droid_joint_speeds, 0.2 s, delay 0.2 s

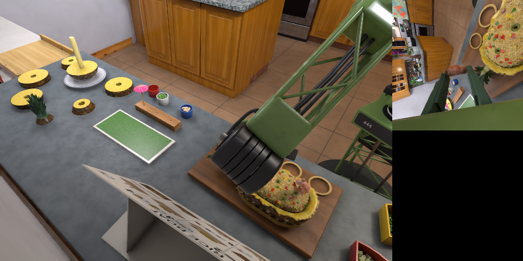R joints -4 44 82 -31 99 -139, 828 -66 198, -59 -55 -59, 20 61 -77, 37. Torso joints 580. Base. Camera 1168 259 650, -35 -64 -69, -88 48 -1

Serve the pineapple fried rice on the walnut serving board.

[-0.17, -0.03, 0.17, -0.21, -0.16, -0.71, 0.66, 0.000, 0.000, 0.000, 0.00]
